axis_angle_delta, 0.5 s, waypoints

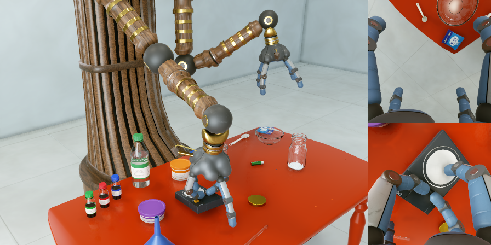R 699 -205 42, -20 3 -98, 15 99 0, 9, tips 0 -14 162, 51 0 184, 0 15 162, -139 0 161. L 469 451 232, 20 11 -97, 1 -99 -11, 195, tips 0 110 179, 110 0 179, 0 -110 179, -110 0 179. Camera 1439 -895 689, -72 59 -37, 64 77 -2

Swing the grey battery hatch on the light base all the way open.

right position: 0.3 -0.1 -0.7; rotation: -0.14 -0.99 0.01 1.8; gripper: 0.0; thumb: 0.0 2.1 -2.0; index: -0.4 0.1 -0.2; middle: 0.0 -3.1 -3.0; ring: 0.0 0.0 0.0
left position: 0.0 0.0 0.0
